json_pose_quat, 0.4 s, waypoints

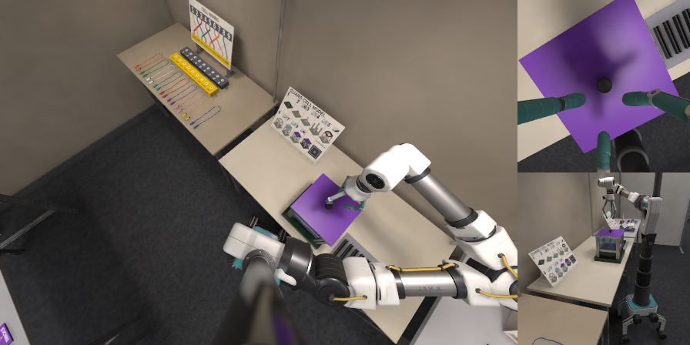R 307 -209 1260, -1 -1 -100, -99 -14 1, 48, tips 0 -30 199, 27 15 199, -27 15 199. Base. Head 24 69. Camera 26 13 1991, 33 15 -93, 40 -92 -1
{"arm": {"position": [0.307, -0.209, 1.260], "rotation": [0.006, 0.755, -0.656, -0.001], "gripper": 0.048, "thumb": [0.000, -0.030, 0.199], "index": [0.027, 0.015, 0.199], "middle": [-0.027, 0.015, 0.199]}, "base": [0.000, 0.000, 0.000], "head": [0.415, 1.200]}

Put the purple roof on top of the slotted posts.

{"arm": {"position": [0.306, -0.209, 1.262], "rotation": [0.008, 0.755, -0.656, -0.001], "gripper": 0.049, "middle": [-0.027, 0.016, 0.199]}}
